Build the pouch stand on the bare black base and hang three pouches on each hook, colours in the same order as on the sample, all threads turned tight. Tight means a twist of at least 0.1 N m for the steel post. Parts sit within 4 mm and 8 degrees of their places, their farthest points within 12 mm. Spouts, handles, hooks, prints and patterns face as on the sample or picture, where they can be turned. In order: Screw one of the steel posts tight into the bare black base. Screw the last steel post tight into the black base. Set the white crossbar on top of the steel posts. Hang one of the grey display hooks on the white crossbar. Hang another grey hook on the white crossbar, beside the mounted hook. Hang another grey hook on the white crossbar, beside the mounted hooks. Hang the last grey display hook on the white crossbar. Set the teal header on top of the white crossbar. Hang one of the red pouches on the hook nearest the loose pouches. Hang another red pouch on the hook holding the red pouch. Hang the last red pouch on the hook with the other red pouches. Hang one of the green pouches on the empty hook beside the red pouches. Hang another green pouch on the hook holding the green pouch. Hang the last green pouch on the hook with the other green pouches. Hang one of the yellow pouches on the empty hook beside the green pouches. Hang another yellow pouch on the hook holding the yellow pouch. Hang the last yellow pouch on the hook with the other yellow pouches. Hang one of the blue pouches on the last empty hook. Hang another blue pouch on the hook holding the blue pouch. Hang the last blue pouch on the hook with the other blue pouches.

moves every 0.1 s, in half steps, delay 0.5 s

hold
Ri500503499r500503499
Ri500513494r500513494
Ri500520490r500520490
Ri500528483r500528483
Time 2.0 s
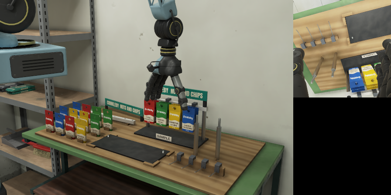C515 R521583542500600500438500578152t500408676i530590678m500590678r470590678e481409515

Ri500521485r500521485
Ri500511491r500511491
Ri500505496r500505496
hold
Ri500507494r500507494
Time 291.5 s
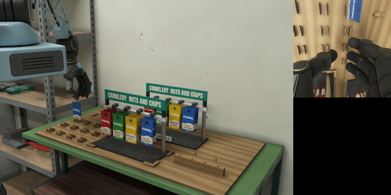C515 R410605650512598516557481580018t500478676i530520678m500519678r470520678e380440578

hold
R500500497
hold
R502500501499500502500
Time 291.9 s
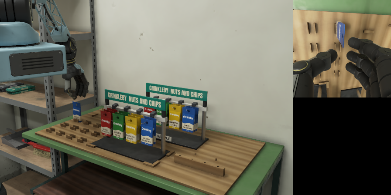C515 R405610663511598515556481581018t500478676i530520678m500519678r470520678e375453582

R504508505494500505500
R507516507490500507500
R507522507491500506500
R504526505494500505500
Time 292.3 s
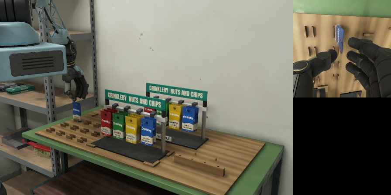C515 R404611664511598516556481581018t500478676i530520678m500519678r470520678e375454583

R500528500
R501526498
R501518498
hold
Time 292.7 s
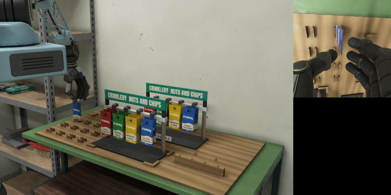C515 R405614665507599510557488581018t500478676i530520678m500519678r470520678e380459585

hold
Rt500502500i500498500m500499500r500499500
Rt500505500i500495500m500495500r500496500
Rt500505500
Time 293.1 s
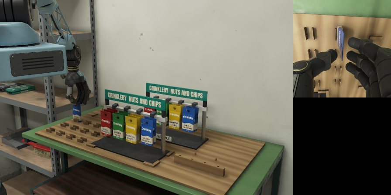C515 R405620665506599508557490582018t500478676i530520678m500519678r470520678e382463587

Rt500505500i500495500m500495500r500496500
Rt500505500i500495500m500495500r500495500
Rt500505500i500495500m500495500
Rt500505500i500495500m500495500r500495500
Rt500505500i500495500m500495500r500495500
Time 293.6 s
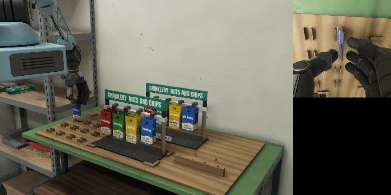C515 R405620665506599509557490582012t500481676i530516678m500516678r470517678e382463587

Rt500505500i500496500m500496500r500495500
Rt500502499i500499499m500499499r500500499
Rt500504497i500498498m500497498r500500499
Rt500505497
